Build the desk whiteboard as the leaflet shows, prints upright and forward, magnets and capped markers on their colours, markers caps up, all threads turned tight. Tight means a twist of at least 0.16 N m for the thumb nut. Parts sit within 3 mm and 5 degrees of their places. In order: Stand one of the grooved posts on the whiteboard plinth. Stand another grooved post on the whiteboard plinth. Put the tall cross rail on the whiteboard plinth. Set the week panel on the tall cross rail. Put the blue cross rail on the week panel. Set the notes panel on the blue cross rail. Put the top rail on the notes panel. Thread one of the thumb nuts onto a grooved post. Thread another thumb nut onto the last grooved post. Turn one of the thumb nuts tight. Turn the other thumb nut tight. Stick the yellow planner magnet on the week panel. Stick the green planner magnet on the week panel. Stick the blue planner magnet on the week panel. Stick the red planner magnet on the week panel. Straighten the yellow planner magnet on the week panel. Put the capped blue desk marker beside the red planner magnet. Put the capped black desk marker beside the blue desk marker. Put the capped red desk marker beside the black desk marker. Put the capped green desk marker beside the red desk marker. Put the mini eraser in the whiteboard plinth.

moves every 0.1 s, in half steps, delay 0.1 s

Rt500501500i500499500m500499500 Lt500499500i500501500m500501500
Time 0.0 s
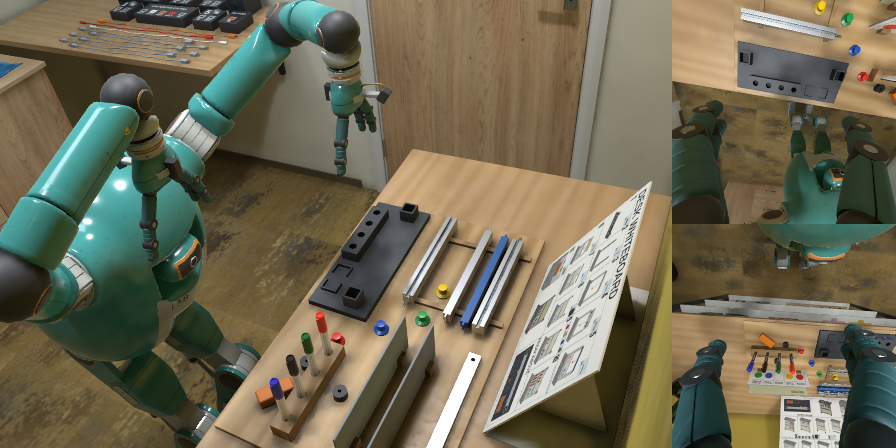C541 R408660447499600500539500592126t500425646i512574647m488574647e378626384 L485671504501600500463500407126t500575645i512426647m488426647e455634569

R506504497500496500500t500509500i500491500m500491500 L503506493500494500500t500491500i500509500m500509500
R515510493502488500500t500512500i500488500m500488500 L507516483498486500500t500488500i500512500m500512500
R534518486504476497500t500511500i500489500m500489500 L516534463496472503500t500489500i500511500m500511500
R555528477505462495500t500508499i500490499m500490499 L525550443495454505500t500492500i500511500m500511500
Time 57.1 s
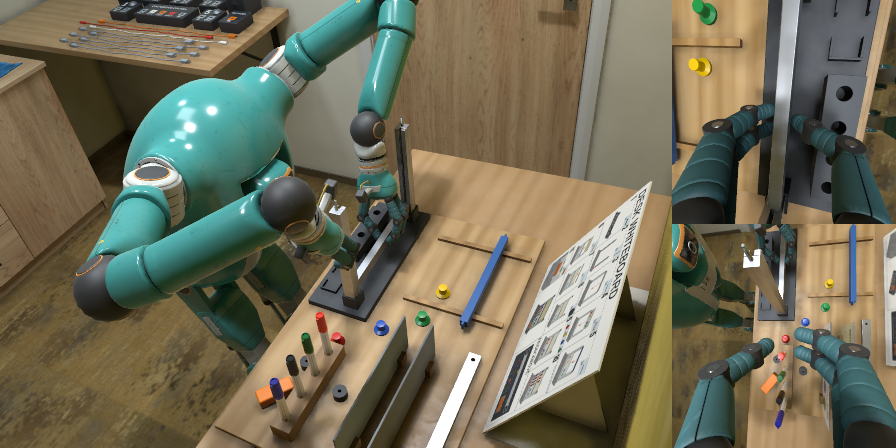C541 R473677430508589545590513458015t500484643i512516645m488516645e398651402 L495727499505594466413521544018t500518644i512482646m488483646e515626573

R532562434465502508500 L500470510t500507501i500493500m500493500
R528562437463504508500 L498446514m500495501
R524566437461504506500e525500504 L495422519i500499500
R521572444462504506500m500501500 L491406518e469458560
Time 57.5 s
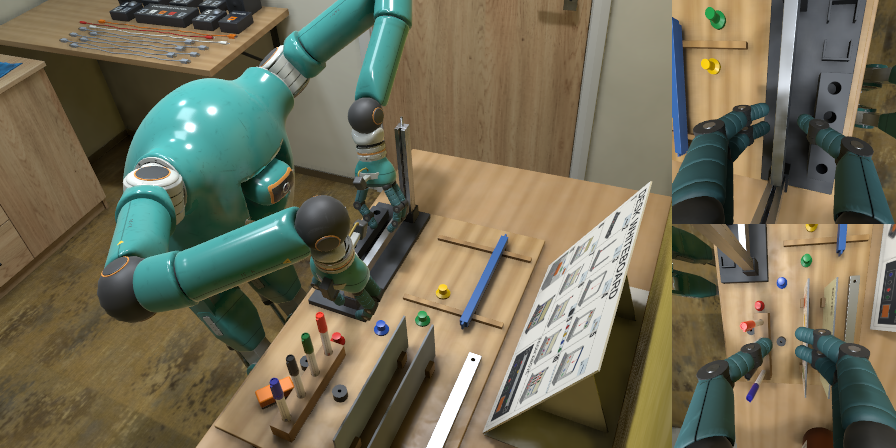C541 R479692415503598519588506453025t500478645i512520647m488520647e404652403 L494715502505594466413521544031t500524645i512476646m488476647e512621582

R517574455466502505500 L490402512500500502500e471466557
R512574472478502504500 L500400510499502504500
R506570485488502502500 L514402514497504509500e499514567
R503548495 L535408519498504511500e505526568
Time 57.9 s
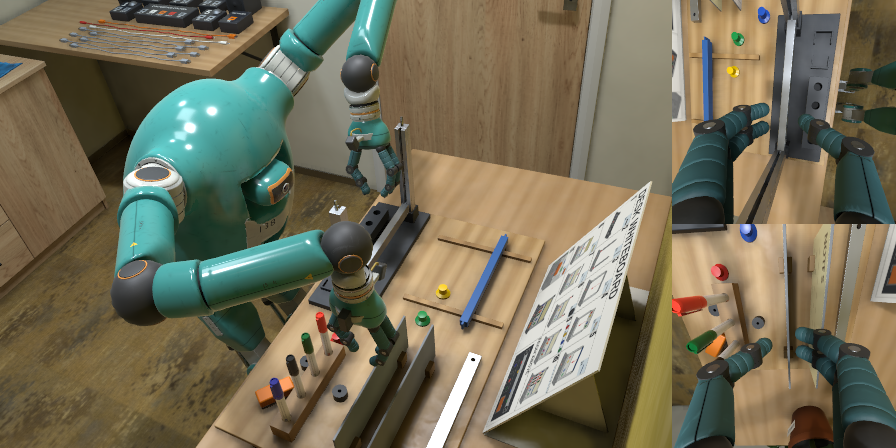C541 R482708407500600502587501451025t500478645i512520647m488521647e407656402 L494693505502594465413519545031t500525645i512476646m488476647e508618596

R502528500 L551418526498504512500e502526561
R500514500 L560424531496504515500e500526553
R500502500 L566424532497506517500e499520543
L565430536497506519500e499518531
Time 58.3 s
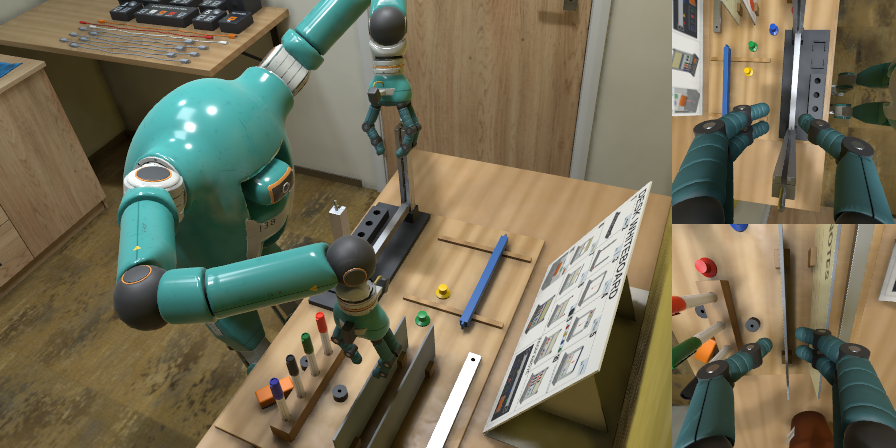C541 R482712407500600501587501451025t500478645i512520647m488521647e407657402 L506675512490592463413510548031t500525645i512476646m488476647e508623608

L560432543495506521500e498518527
L538446559492508528500
L522466571491512532500
L533490576493510530500
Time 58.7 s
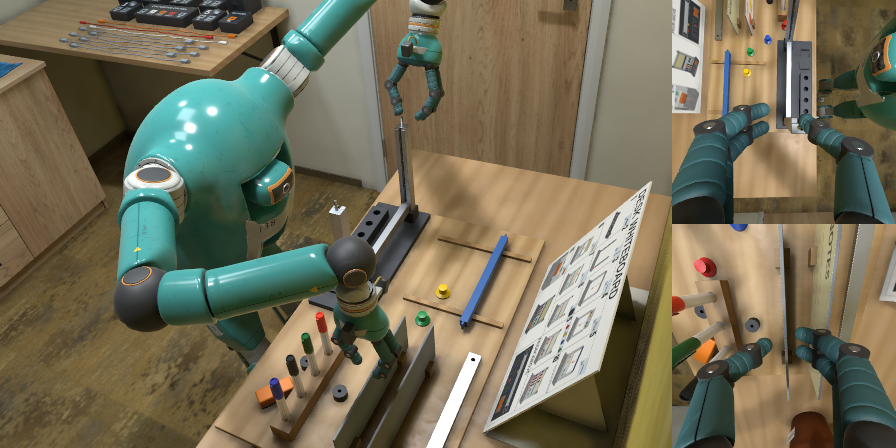C541 R482712407500600501587501451025t500478645i512520647m488521647e407658402 L515663525468586460416494554031t500525645i512476646m488476647e508629617

R500500500 L548506569494508525500
L541508550495506519500
L527506532498504512500
L512502514e498496500
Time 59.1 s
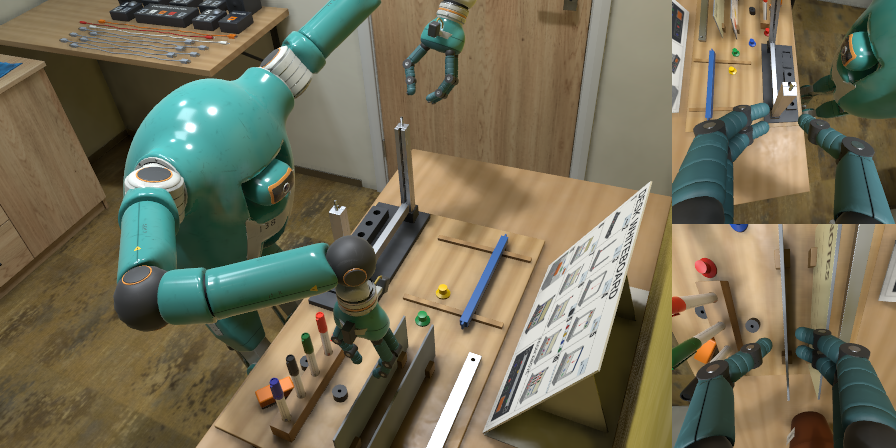C541 R482712407500600501587501451025t500478645i512520647m488521647e407658402 L523664537454578458420484558031t500525645i512476646m488476647e509635621

L503502504500500500500e498494500
hold
hold
hold
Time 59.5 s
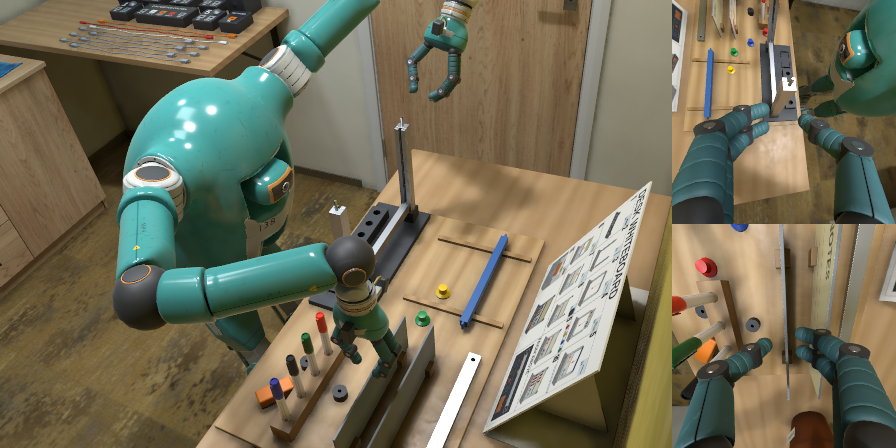C541 R482712407500600501587501451025t500478645i512520647m488521647e407657402 L523664537454578458420484558031t500525645i512476646m488476647e508634621

hold
R500508500t500501500i500499500m500499500
R500518500t500509497i500493498m500492498
R502534502t500503500i500497500m500496500
R502544502t500508497i500493498m500493498
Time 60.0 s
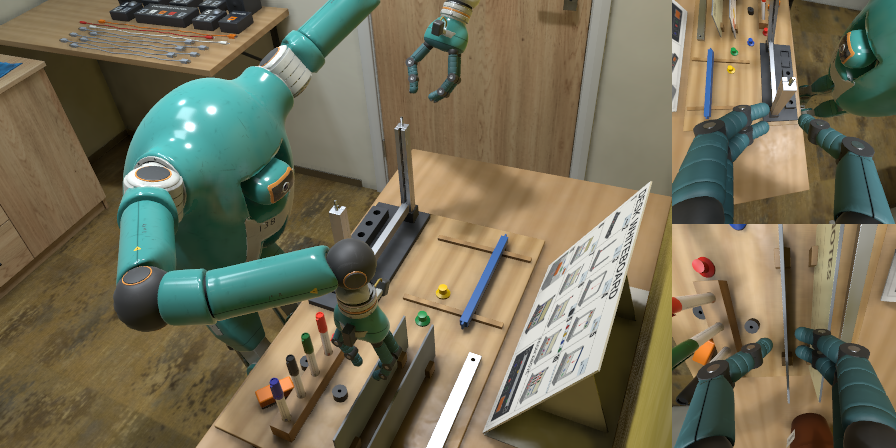C541 R482715407500600501587501451018t500482644i512517646m488517646e407659402 L523664537454578458420484558031t500525645i512476646m488476647e508634621

R502538500500498498500t500519492i500485494m500485494
R502522500t500504499i500497499m500496499
R500510500t500510496i500492497m500491497
R498506500t500488506i500508504m500508504
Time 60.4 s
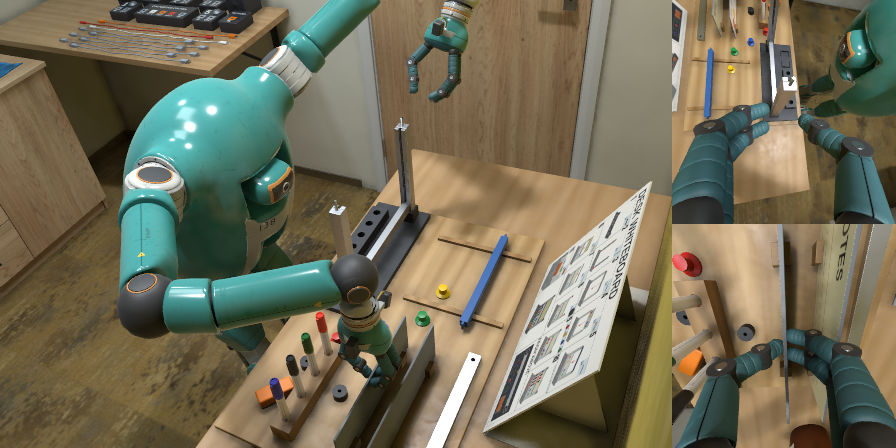C541 R483721407501600501587500451002t500491641i512510644m488510644e407662402 L523664537454578458420484558031t500525645i512476646m488476647e508634621

Rt500487505i500509504m500509503
Rt500486505i500510504m500511503
Rt500496501i500503501m500504501
Rt500506500i500495500m500495500
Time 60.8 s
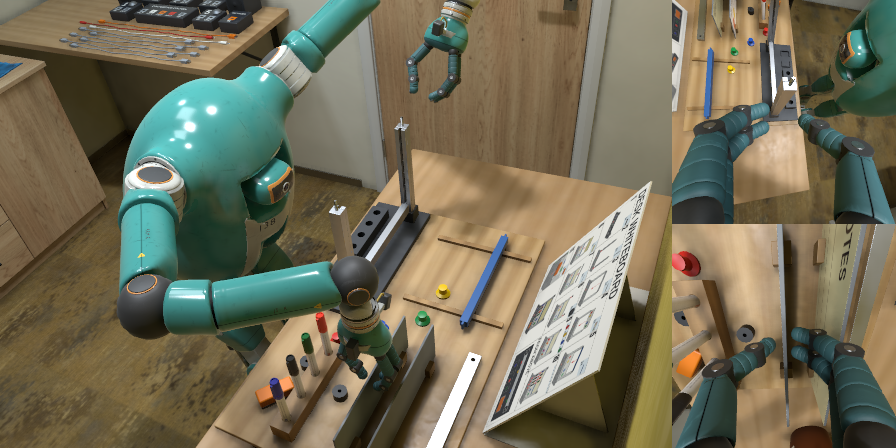C541 R482722407501600501587500451022t500479646i512518647m488518647e407662401 L523664537454578458420484558031t500525645i512476646m488476647e508634621

Rt500508499i500493499m500494500
Rt500507499i500493499m500494499
Rt500507499i500494499m500494499
Rt500506500i500495500m500494500
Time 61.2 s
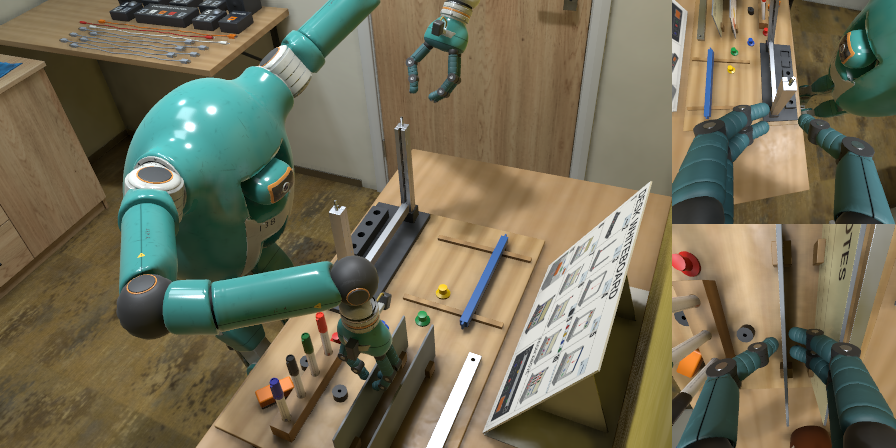C541 R482722407501600501587500451010t500486646i512513647m488513647e407662402 L523664537454578458420484558031t500525645i512476646m488476647e508634621

Rt500505500i500495500
Ri500498500m500495500
Rt500505497i500496498m500496498
Rt500515493i500489495m500489495
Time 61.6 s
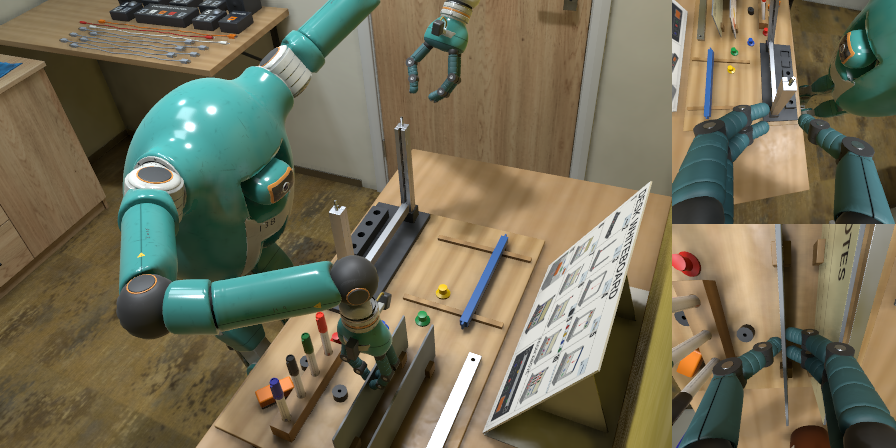C541 R482722407501600501587500451000t500491646i512509647m488508647e407662402 L523664537454578458420484558031t500525645i512476646m488476647e508634621

Rt500523486i500482491m500483491
Rt500525485i500481490m500481490
Ri500480490m500480490
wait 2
R500484500
R500466500
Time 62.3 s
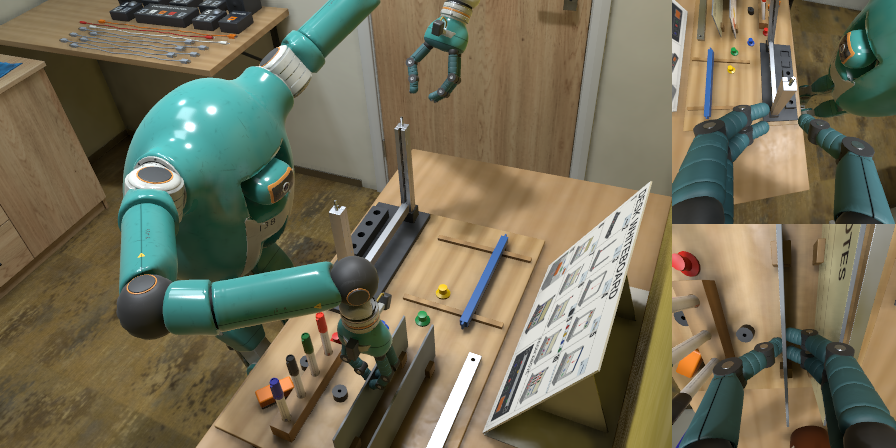C541 R482722407501600501587500451000t500493645i512508646m488507646e407661402 L523664537454578458420484558031t500525645i512476646m488476647e508634621

R501440504
R504418510
R509410531497502496500
R513416553497502492500
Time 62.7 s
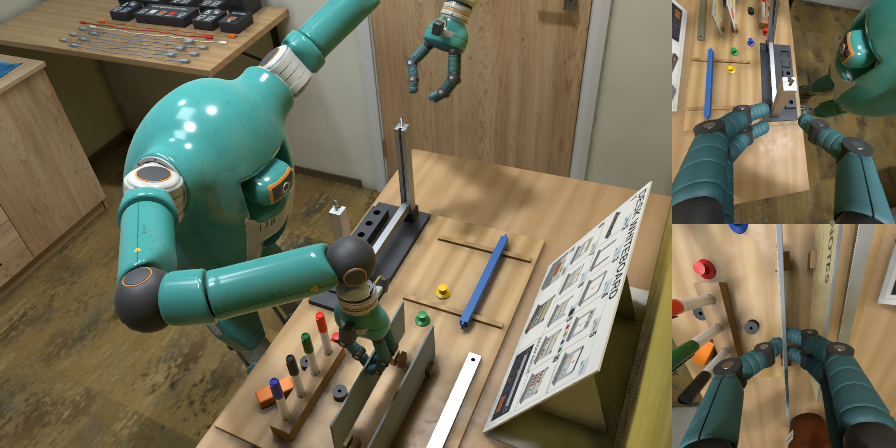C541 R483707409501600501587499451000t500493645i512508646m488508646e408656403 L523664537454578458420484558031t500525645i512476646m488476647e508634621

R515420565494500491500
R515422570494500491500
R516424572494500491500e521460517
R516426572496500490500
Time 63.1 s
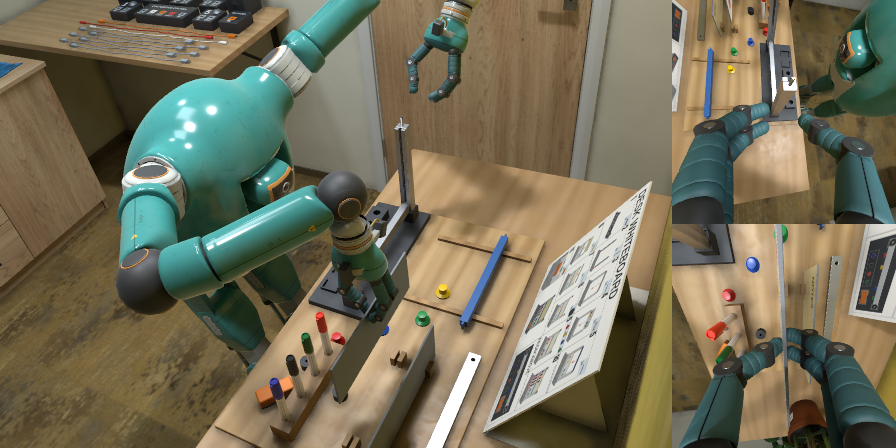C541 R486690423508600497587491451000t500493645i512508646m488508646e412648406 L523664537454578458420484558031t500525645i512476646m488476647e508634621

R516426572496500490500
R516428574494500491500
R515432579494500489500
R513438581494500487500
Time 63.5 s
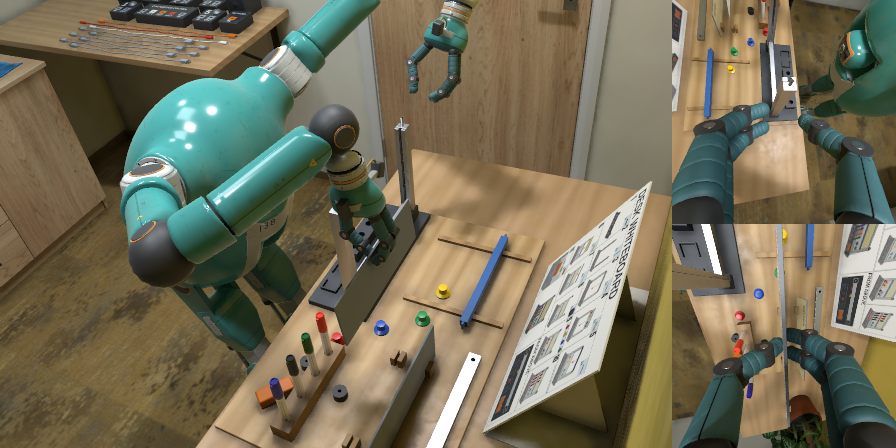C541 R490674439516598492586482452000t500493645i512508646m488508646e419640411 L523664537454578458420484558031t500525645i512476646m488476647e508634621

R510444588494500487500
R509452594492500485500e533458539
R507460596491500483500
R506466598491500481500
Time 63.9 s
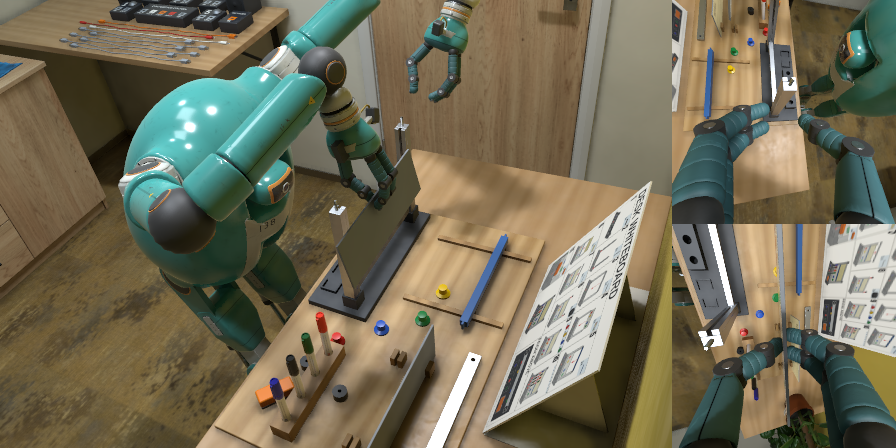C541 R493662459526595486583470453000t500493645i512508646m488508646e427631420 L523664537454578458420484558031t500525645i512476646m488476647e508634621

R504470601491500481500
R504472601491500481500e528450562
R502474601491500483500e517440568
R495478596491500483500e517448570
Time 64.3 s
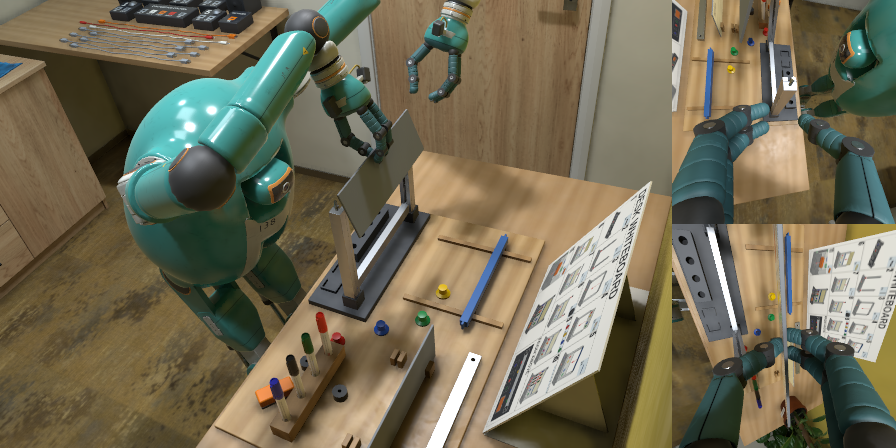C541 R494656481539589478578455456000t500493645i512508646m488508646e434621433 L523664537454578458420484558031t500525645i512476646m488476647e508635621

R481486580492500485500e513464555
R467498558494500489500e504474536
R462504539497498492500
R462506526497498494500
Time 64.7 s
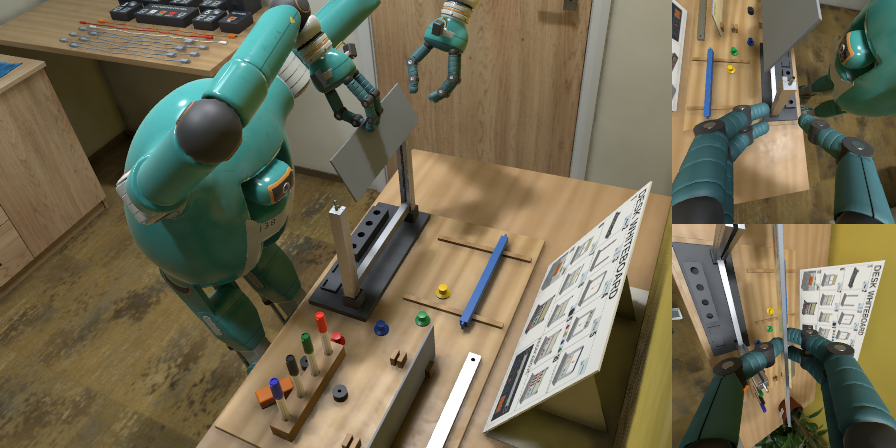C541 R489654497548584473573445459000t500493645i512508646m488508646e436614443 L523664537454578458420484558031t500525645i512476646m488476647e508634621

R470508517499500496500
R484504511
R492502503500500500500
hold
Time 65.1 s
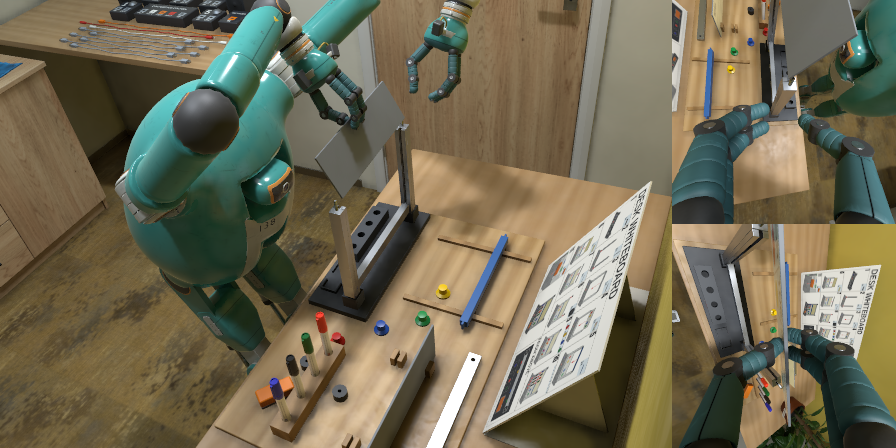C541 R484655500550582473571443459000t500493645i512508646m488508646e435613444 L523664537454578458420484558031t500525645i512476646m488476647e508634621

R500498500
hold
hold
Rt500523487m500480489
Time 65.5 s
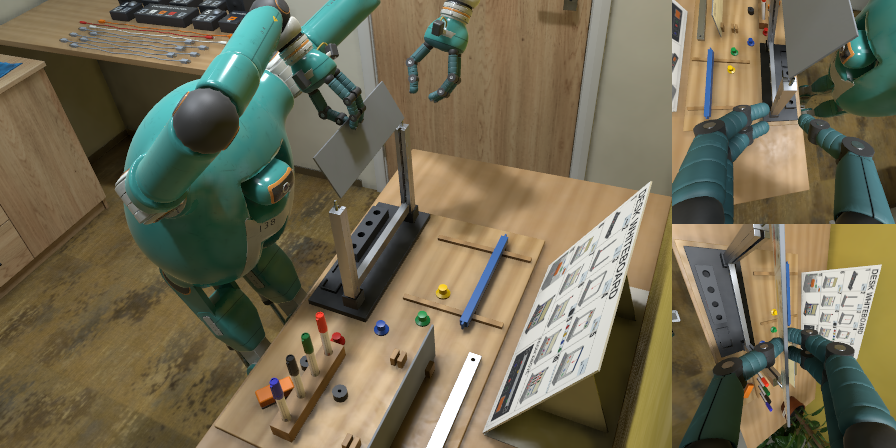C541 R484655500550582472571443459000t500493645i512508646m488508646e435613444 L523664537454578458420484558031t500525645i512476646m488476647e508634621

hold
R498502498498500500500
R495504497496500503500
R493506497494498503500
R493506497
R496508499496498501500
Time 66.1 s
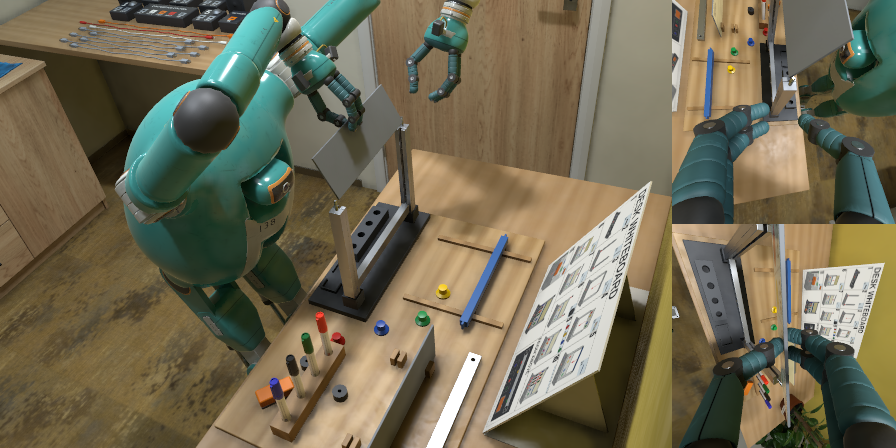C541 R483656499549582470573443462000t500493645i512508646m488508646e435613444 L523664537454578458420484558031t500525645i512476646m488476647e508634621

R496508499496500503500
R498510498
R500508500500500500500
R503506504
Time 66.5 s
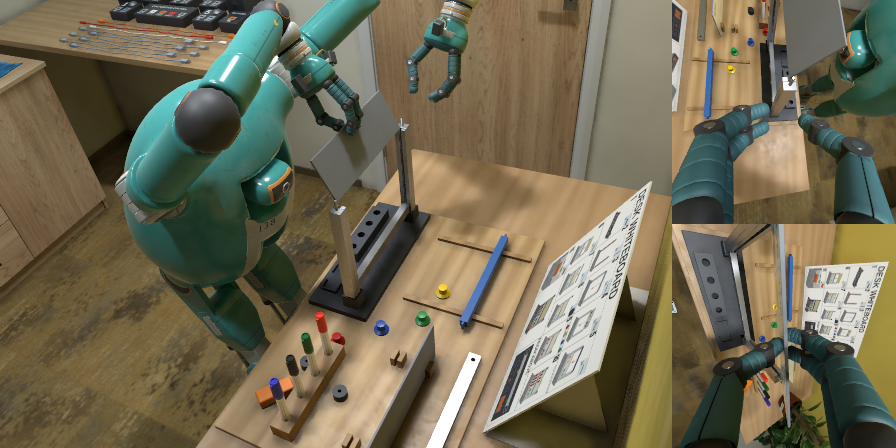C541 R482658499548582469573443463000t500493645i512508646m488507646e436614444 L523664537454578458420484558031t500525645i512476646m488476647e508634621

R503504508
R501504504504500497500
R500506498506500497500
R497506496504500497500
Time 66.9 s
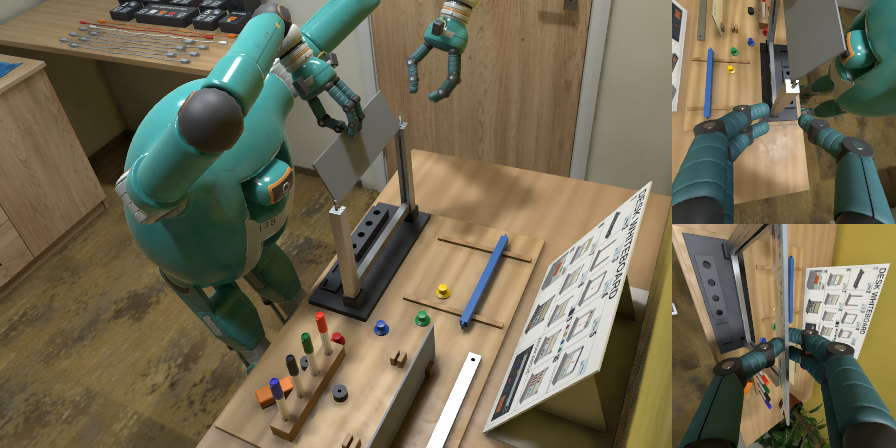C541 R483659500549582470573443462000t500493645i512508646m488507646e437614444 L523664537454578458420484558031t500525645i512476646m488476647e508634621

R498506498
R500500500
hold
hold
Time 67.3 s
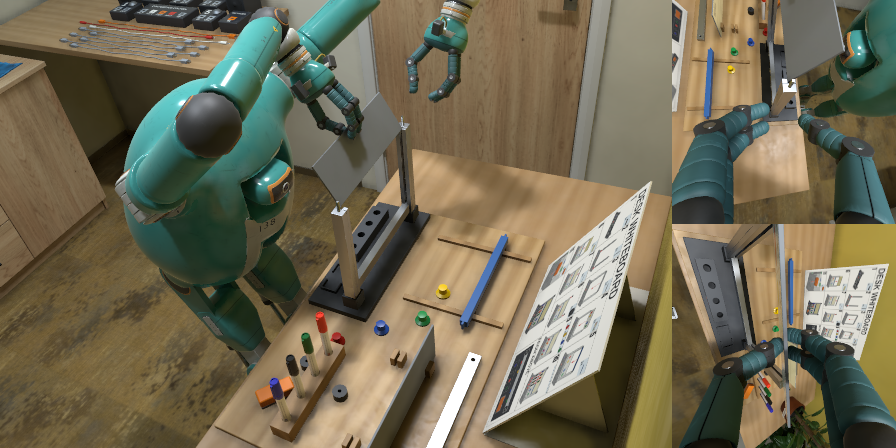C541 R483660500550582471572443461000t500493645i512508646m488507646e436614443 L523664537454578458420484558031t500525645i512476646m488476647e508634621

hold
hold
hold
R502498500502500502500
R509494494508500513500
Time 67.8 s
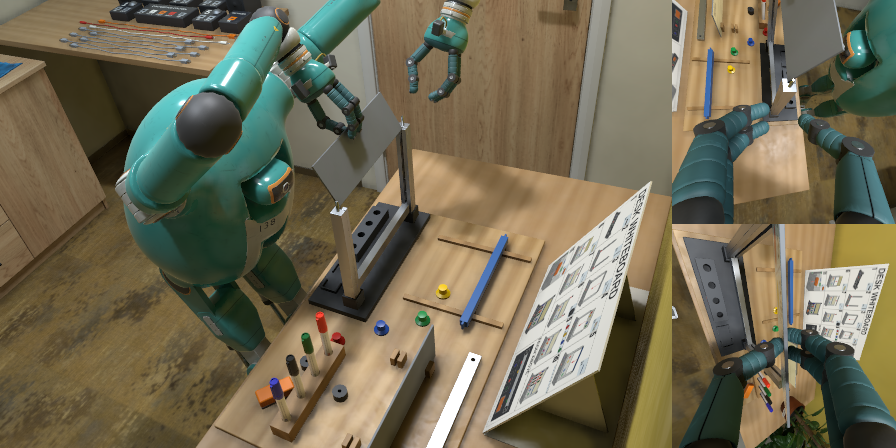C541 R483659500549582472572443461000t500493645i512508646m488507646e436615443 L523664537454578458420484558031t500525645i512476646m488476647e508634621

R516492489514500524500t500522488i500479489m500479489
R522494484517500528500
R522494484517500530500
R522498484515500530500
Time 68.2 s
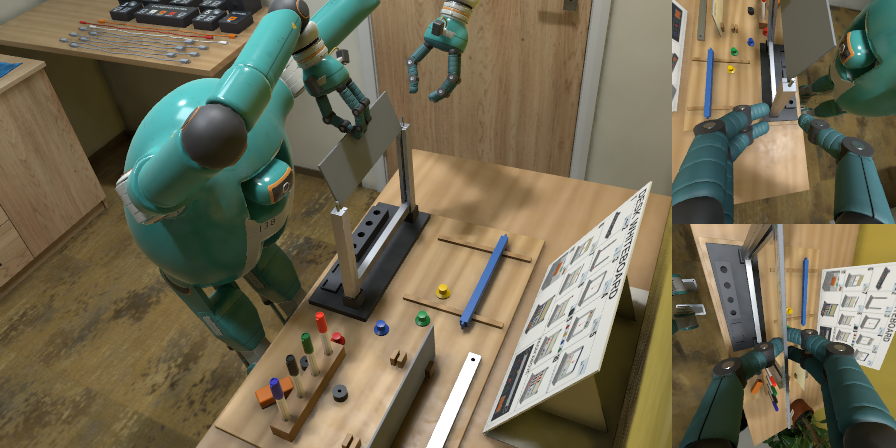C541 R486658497531593483582464455000t500493645i512508646m488507646e439619440 L523664537454578458420484558031t500525645i512476646m488476647e508634621

R522502486515500528500
R520508487514500526500e512512502
R516512489512500522500e502502502
R509514494506500511500
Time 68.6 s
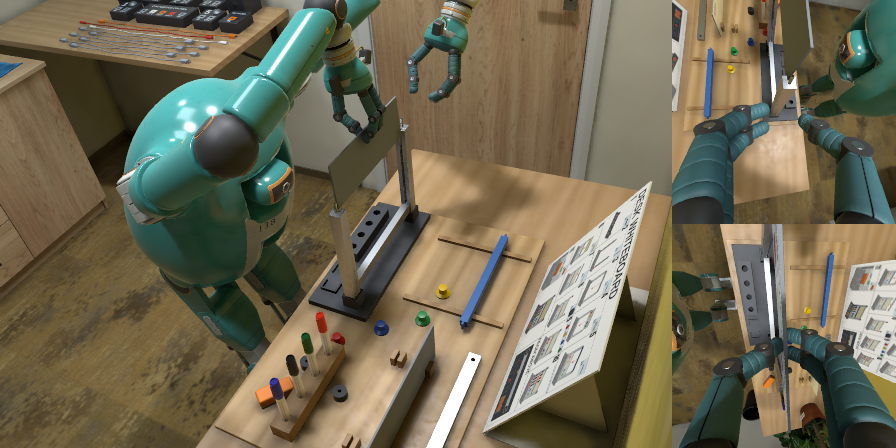C541 R490659495512599493587486453000t500493645i512508646m488507646e441622440 L523664537454578458420484558031t500525645i512476646m488476647e508635621

R502514498503500504500
R500510500502500500500
hold
hold
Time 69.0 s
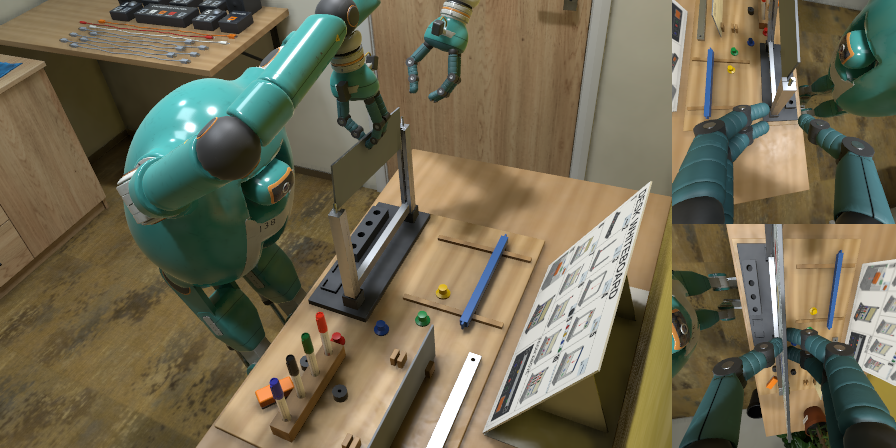C541 R491661495510599494587488452000t500492645i512508646m488507646e442623440 L523664537454578458420484558031t500525645i512476646m488476647e508635621

R500494498
R500490498
R500482500
R500474500
R498468500
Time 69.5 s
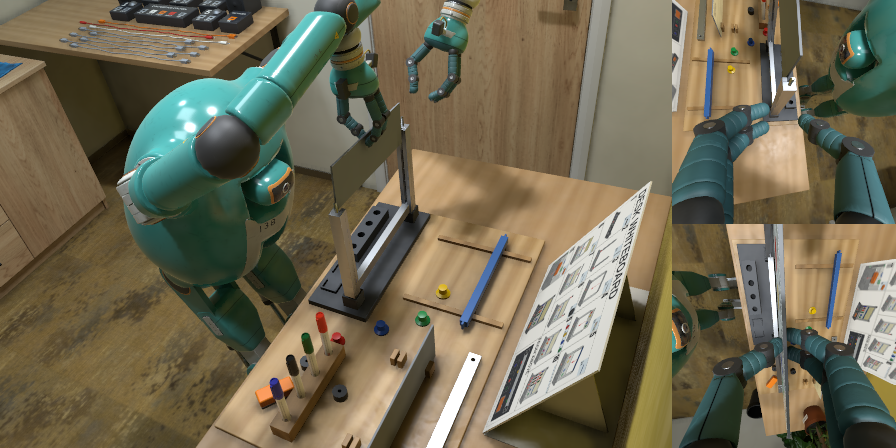C541 R491658494510599494587488452000t500492645i512507646m488507646e441622440 L523664537454578458420484558031t500525645i512476646m488476647e508635621

R498466500
R498468502499500496500
R494472503496500490500
R489488506495498481500e477480494
